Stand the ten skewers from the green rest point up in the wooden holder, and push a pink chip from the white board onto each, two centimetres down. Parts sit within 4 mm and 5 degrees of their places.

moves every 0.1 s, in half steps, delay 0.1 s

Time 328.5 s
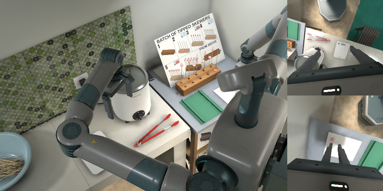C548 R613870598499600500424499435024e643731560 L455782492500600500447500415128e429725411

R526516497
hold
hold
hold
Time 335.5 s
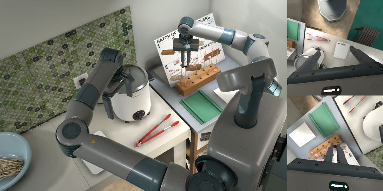C548 R532831600500600500401500515015e610775567 L455782492500600500447500415128e429725411

hold
R504498493500500500510
R501498496500500500508
hold
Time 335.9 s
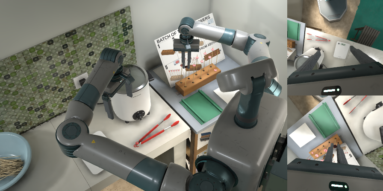C548 R533831599500600500401500515022e611774567 L455782492500600500447500415128e429725411

hold
R501496498
R501490498
R501486498
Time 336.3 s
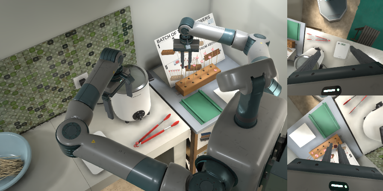C548 R533831599500600500401500515023e611774567 L455782492500600500447500415128e429725411

R501480498
R501480498
R501484498
hold
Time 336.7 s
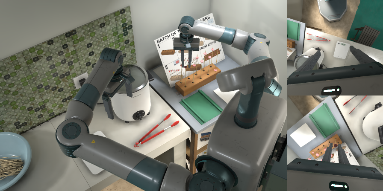C548 R533829599500600500401500515023e611774567 L455782492500600500447500415128e429725411

hold
hold
R501498498500500500488
hold
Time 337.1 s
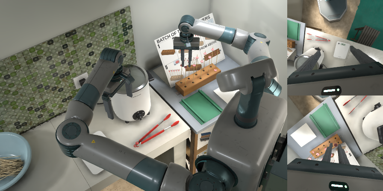C548 R533828599500600500401500515023e611773567 L455782492500600500447500415128e429725411

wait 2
R499498496
R496502495
R496506495
R496514495
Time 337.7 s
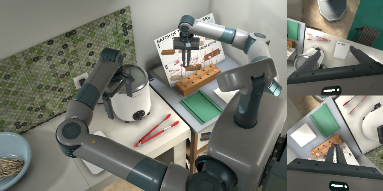C548 R533829599500600500401500515011e611774567 L455782492500600500447500415128e429725411

R499518496
R501520496
R503520497
R503524497
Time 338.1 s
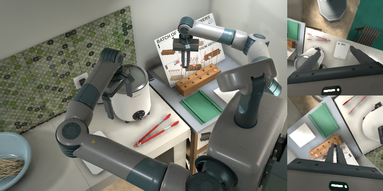C548 R532831599500600500401500515011e610775567 L455782492500600500447500415128e429725411

R501528498
R501532498
R503534497
hold
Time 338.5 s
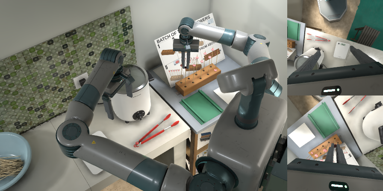C548 R532831599500600501401500515011e610775567 L455782492500600500447500415128e429725412

hold
hold
R503526495
hold
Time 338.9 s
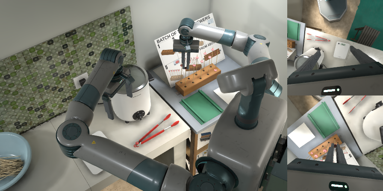C548 R532832599500600501401500515011e611775566 L455782492500600500447500415128e429725412

hold
hold
R503524495
R503524495
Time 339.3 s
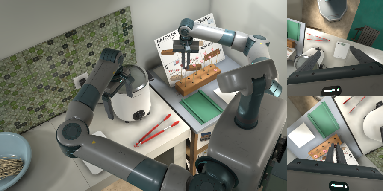C548 R532833599500600501401500515011e611776566 L455782492500600500447500415128e429725412

R503524495
hold
hold
hold
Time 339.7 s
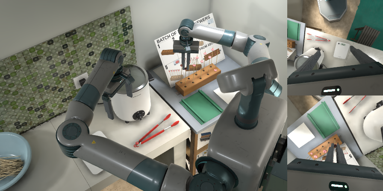C548 R532834599500600501401500515011e611776566 L455782492500600500447500415128e429725412

hold
hold
hold
R503520495
R503524495
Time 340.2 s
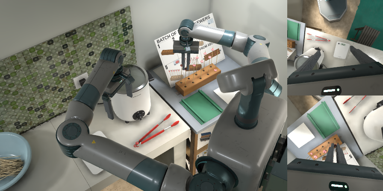C548 R532834599500600500401500515011e611776566 L455782492500600500447500415128e429725412

hold
hold
hold
hold
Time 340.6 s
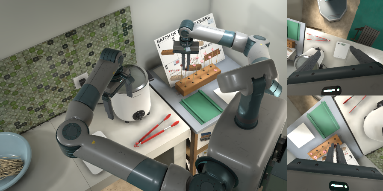C548 R532835599500600501401500515011e611776566 L455782492500600500447500415128e429725412

hold
hold
R503518495
R503520495
hold
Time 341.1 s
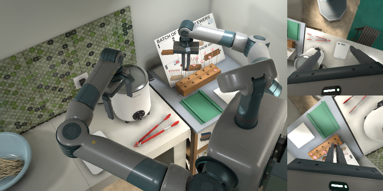C548 R532835599500600500401500515011e611776566 L455782492500600500447500415128e429725412

hold
hold
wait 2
R501462496
R501414498
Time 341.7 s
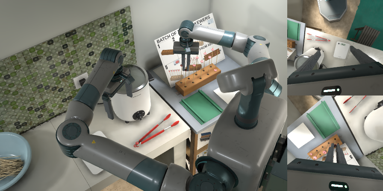C548 R532836599500600500401500515011e611776566 L455782492500600500447500415128e429725412

R503402503502498501500
R512424505502496501500
R522448513504492499500
R530452525506490500515
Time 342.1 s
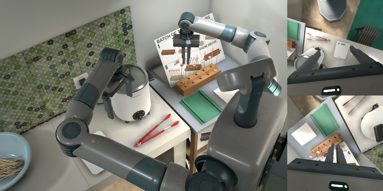C548 R533823600500600501401500514011e611772568 L455782492500600500447500415128e429725411

R540450539510486499500
R551446548512482499500
R559448554515478500500
R562452558515478500500
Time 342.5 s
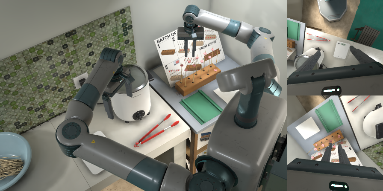C548 R539815606500600506400500506026e616766568 L455782492500600500447500415128e429725411

R559464556515480500500
R553472550512482499500
R539480537510486499500
R527486524508490500500
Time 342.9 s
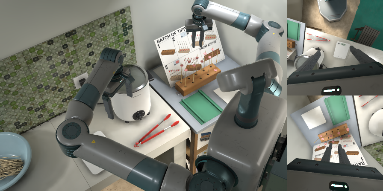C548 R549808616499599514400500493026e624758567 L455782492500600500447500415128e429725411

R516492512
hold
hold
hold
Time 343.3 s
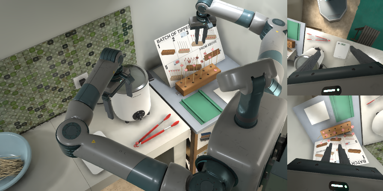C548 R553807620498599517401500489026e627755567 L455782492500600500447500415128e429725411

hold
hold
R501498496
hold
R501498496
R501498496
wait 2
R486498494500504506500
R464500489500510515500
R430502480500518529500
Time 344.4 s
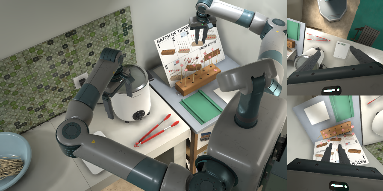C548 R552807620497598517401499489026e627755567 L455782492500600500447500415128e429725411

R403504473499526542500e496516499
R381500466496534553500
R373496460491538558500
R369486455486540562500
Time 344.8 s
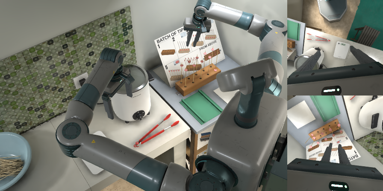C548 R537808616479596518402478503026e627757566 L455782492500600500447500415128e429725411

R373478452481540565500
R380470450475540567500
R391460449469540567500
R403452448464538566500
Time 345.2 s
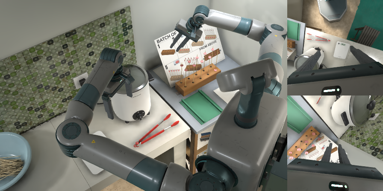C548 R515806609450585518421447529026e628762565 L455782492500600500447500415128e429725411

R413444449462536564500
R429438451458534566500
R444436455455532564500
R459440455453528565500
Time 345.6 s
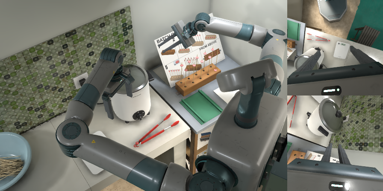C548 R499797600424564515455432558026e630768563 L455782492500600500447500415128e429725411

R474446457453524565500
R491462459456520566500e524618435
R508478462458518567500
R529498471462518566500
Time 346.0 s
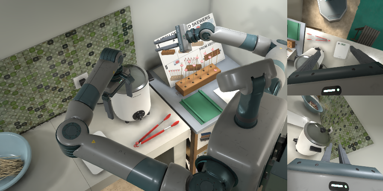C548 R493788593407535514490442581026e635780556 L455782492500600500447500415128e429725411

R550514484466522565500
R572528499471530560500
R591540512474536555500
R606546523477540546500
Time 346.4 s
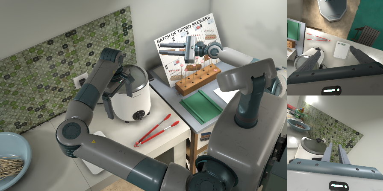C548 R501790590403502523520463591026e640805536 L455782492500600500447500415128e429725411

R616552530479544537500
R621554533481544530500
R625556532482544524500
R626556530484544519500
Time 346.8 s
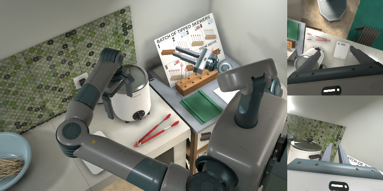C548 R520798595413484547549483585026e641825508 L455782492500600500447500415128e429725411

R628554527485544514500
R629554523487542512500
R630554520488542508500
R629556518487540504500
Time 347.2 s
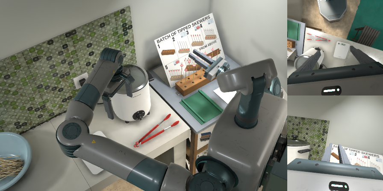C548 R542808601430482569571497571026e641831487 L455782492500600500447500415128e429725412

R627560517485540500500
R622568514482538497500
R615578510481536491500
R604590507478534487500
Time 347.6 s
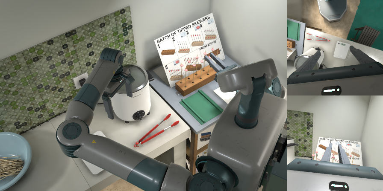C548 R564819604448488585585503552026e654824481 L455782492500600500447500415128e429725412

R593600506477530485500
R575606508480524487500
R556608514484518488500
R532598518
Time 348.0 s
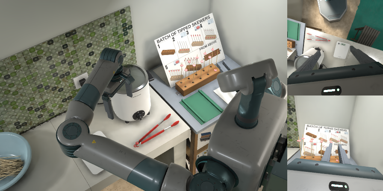C548 R581836606464503593593502536026e661818480 L455782492500600500447500415128e429725412

R512586522497506497500e446546492
R501566518e444544493
R497546513e456534498
R500524506
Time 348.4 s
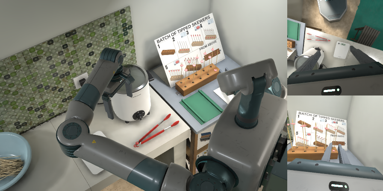C548 R585851610469507595595500531026e653825478 L455782492500600500447500415128e429725412

R501510502
hold
hold
hold
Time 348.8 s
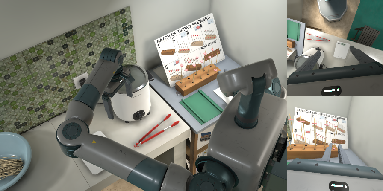C548 R585855611469507595595500531026e650828477 L455782492500600500447500415128e429725412

hold
hold
hold
R500496500
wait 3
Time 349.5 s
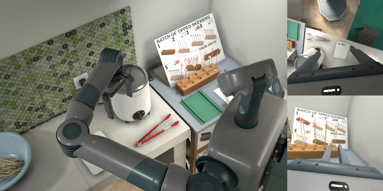C548 R585855611469507595595500531026e650828478 L455782492500600500447500415128e429725412

hold
R497496497
R492496494 B500499498
R488496493500498500500 B500498497
R483498492 B500497496
R479498491500496500500 B501496494
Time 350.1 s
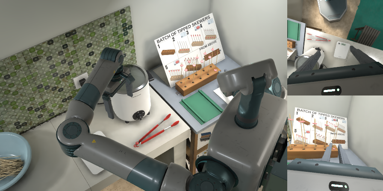C548 R584855611469507595595500531026e650828478 L455782493500600500447500416128e430725413

R472498489 B501495492
R468498488500496500500 B501495491
R461498486500496500500 B500494491
R458496484500494500500 B501493489
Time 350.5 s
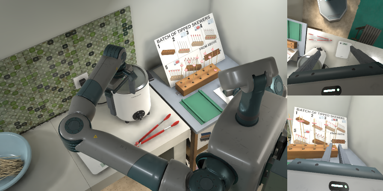C548 R585855611469508595595500531026e652828479 L458782497500600500445500417128e430725417

R452496482500494500500 B501492488
R448498483500492500500 B501492487
R441498481502492499500 B501491486
R438498478502492499500 B501490484
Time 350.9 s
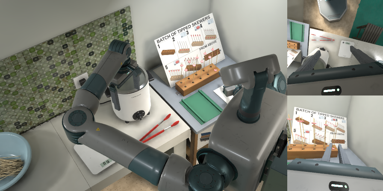C548 R585855611470508595595500531026e654829480 L463782504500600500442500419128e432725425

R432496477500492500500 B501490483
R429498476500492500500 B501489483
R427498475500490500500 B501489482
R422498474500490500500 B501488480
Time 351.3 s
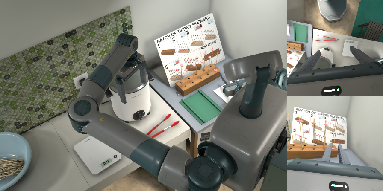C548 R586855611470507595595500530026e656831481 L469782513500600500438500422128e435725436

R418496473501490502500 B502487479
R413496472500490500500 B502487479
R411498471500488500500 B501487479
R409498469500488500500e476510517 B501486478
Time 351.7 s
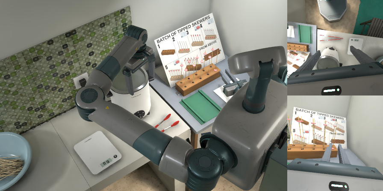C548 R586855611470507595595500530026e658834481 L478782524500600500433500425128e440725449

R407498465500488500500 B502485477
R404496468500488500500 B502485476
R402498469500488500500 B501485476
R400496467500486500500 B501485476
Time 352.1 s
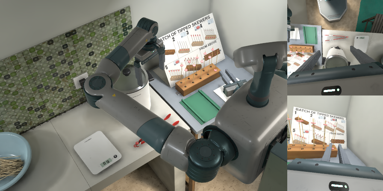C548 R586855611470507595595500530026e661836483 L489782535500600500428500430128e446725463

R399496464500486500500 B502485475
R397496464500486500500 B502485475
R395500467500486500500 B501484475
R395498467500486500500 B501484475
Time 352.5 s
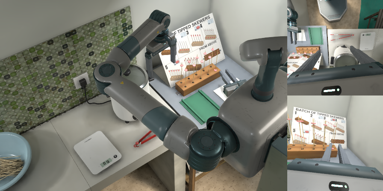C548 R586855611470507595595500530026e663839484 L502782547500600500423500436128e453725478

R397498466500486500500 B502484474
R397496464500488500500 B502484474
R395498467500488500500 B502484475
R397498466500486500500 B501485475
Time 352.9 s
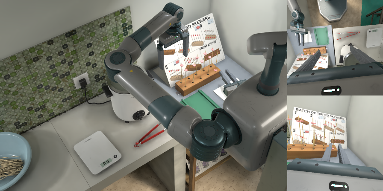C548 R586855611470508595595500530026e664842485 L516782558500600500419500442128e462725493

R397498466500486500500e458512512 B501485475
R399496465500486500500e458512512 B502485476
R399496465501488502500e455512510 B502485476
R402498467500488500500e455510508 B501485476
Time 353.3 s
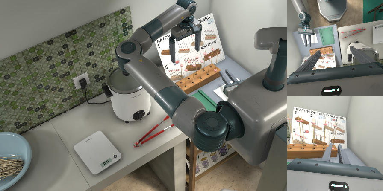C548 R586855611470507595595500530026e664844485 L530782567500600500415500448128e472725507

R404498468500488500500e455508508 B501485477
R408498467500488500500e456506506 B502486478
R409498471500488500500 B502487478
R409498471500488500500 B501487479
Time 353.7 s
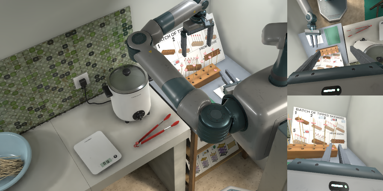C548 R586855611470507595595500530026e664846485 L544782576500600500411500454128e482725519

R413498472500488500500 B501487480
R420498472500490500500 B501488480
R422496474500490500500 B502488481
R427498475500490500500 B501489482
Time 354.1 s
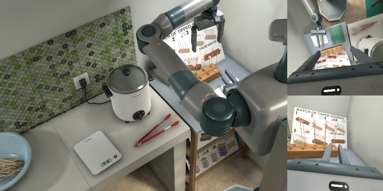C548 R585855611470507595595500530026e664847485 L557782582500600500409500459128e491725530

R430498478500490500500 B501490483
R434498479500492500500 B501490484
R438496480500492500500 B501491485
R443498480500492500500 B501492487
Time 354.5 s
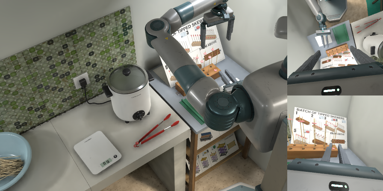C548 R585855611470507595595500530026e664847484 L568782587500600500407500464128e500725538

R448498483 B501492488
R452498482500494500500 B501492489
R456498485500494500500 B501494490
R463498487 B501495491
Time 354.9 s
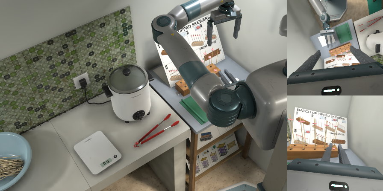C548 R585855611470507595595500530026e663847484 L576782590500600500405500468128e506725543

R468498488500496500500 B500495492
R473498491 B500496494
R481498491 B500497495
R484498494500498500500 B501498496
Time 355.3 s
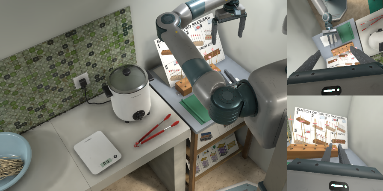C548 R584855610470508595595500531026e663847483 L581782591500600500405500470128e510725547

R488498495
hold
hold
hold
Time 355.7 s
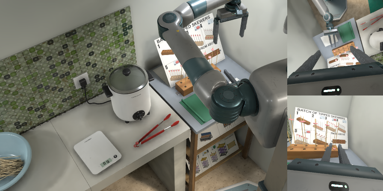C548 R584855610469508595595500531026e662847484 L583782592500600500404500471128e511725548

hold
hold
hold
R501500502 L500506506
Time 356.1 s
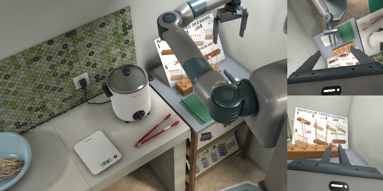C548 R583855610469508595595500531026e662847484 L583782592500600500404500471128e511725548

R499502504 L499516519500500500460
R497506511 L496534538500500500460
R495512518 L494550555500500500460
R494516524 L492568575500498500460
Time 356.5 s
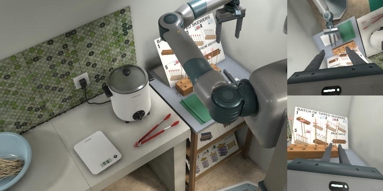C548 R583855612469508595595500531026e661847484 L582786596500600500404500471081e512727549

R493518529502500501500 L491580589502498499460
R494520531 L490586598502498501468
R494522531 L490588600
R492522531 L491588594
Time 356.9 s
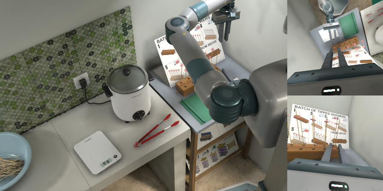C548 R582859617469506595595500531026e659847489 L581800612500600499405500470020e519735552

R492520531 L490588584
R493518527502500501500 L491584565
R494514522 L494578547
R496512516 L497568528
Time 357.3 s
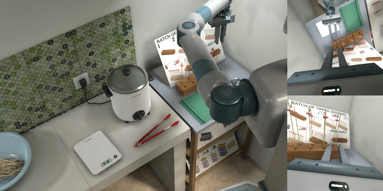C548 R580863622469505595595500531026e658846495 L579815626500600499405499470020e531743555

R497506511 L499556513
L499540502
L499526498
L499514496
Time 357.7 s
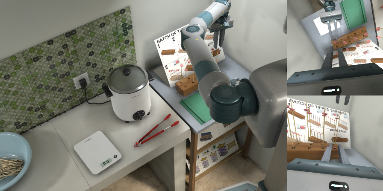C548 R580864625469505595595500531026e658846499 L579825629499600500405499470020e536749556

hold
L499500498
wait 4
L501496496
R501498498 L500494494
